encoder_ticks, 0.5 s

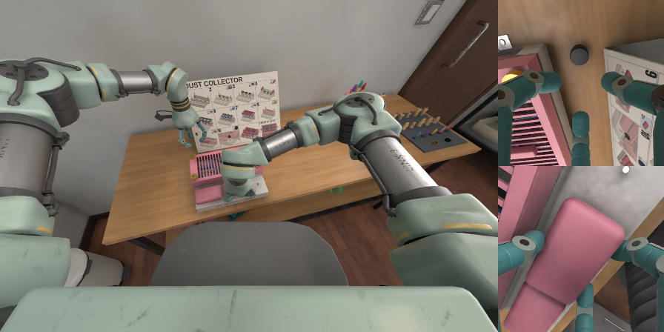R joints 88 8 -107 117 -143 93 72, 404 42 59, 25 7 -96, -93 -25 -26, 59, tips 0 -44 146, 27 21 145, -27 21 145. L joints 101 29 -118 73 -98 85 49, 601 226 120, 0 0 -100, 82 58 0, 43, tips 0 30 147, 25 -15 147, -25 -15 147. Torso joints 341. Base. Head 0 52. Camera 102 1 588, 61 0 -79, 0 -100 0
3050,2135,829,3377,418,3101,2866,59,0,-44,146,27,21,145,-27,21,145,3202,2376,705,2873,936,3020,2605,43,0,30,147,25,-15,147,-25,-15,147,341,0,0,2048,2048,2638

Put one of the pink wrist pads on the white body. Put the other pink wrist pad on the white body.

3044,2134,825,3374,412,3098,2867,64,0,-44,147,36,23,146,-36,23,146,3202,2376,705,2873,936,3020,2605,43,0,30,147,26,-14,147,-25,-15,147,341,0,0,2048,2047,2638
